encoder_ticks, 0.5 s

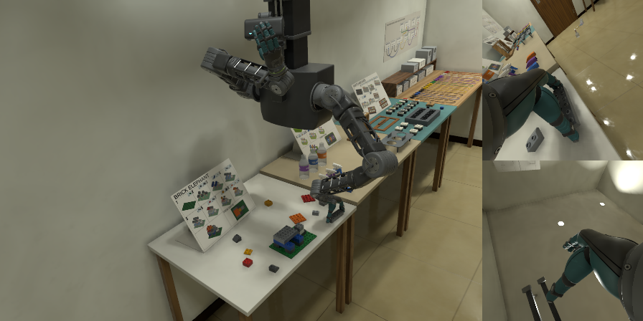R joints 127 -7 -97 93 -25 -96 -31, 396 159 1701, 11 -41 91, 63 73 25, 96, tips 15 -12 123, 21 106 124, 4 106 125, -13 107 122. L joints 32 54 -113 116 58 -65 -111, 23 237 777, -1 0 -100, 100 -8 -1, 96, tips 15 12 123, 24 -106 124, 6 -107 125, -10 -41 65. Torso joints 500. Base. Camera 1350 999 1862, -62 -64 -44, -68 73 -11
3488,1967,942,3111,1764,954,1692,96,15,-12,123,21,106,124,4,106,125,-13,107,122,2413,2659,765,3363,2706,1314,790,96,15,12,123,24,-106,124,6,-107,125,-10,-41,65,500,0,0,2048

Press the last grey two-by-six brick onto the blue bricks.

3488,1967,942,3111,1764,955,1692,96,15,-12,123,21,106,124,4,106,125,-13,107,122,2414,2660,765,3364,2706,1314,790,80,15,7,124,24,-100,126,6,-97,125,-10,-41,65,500,0,0,2048
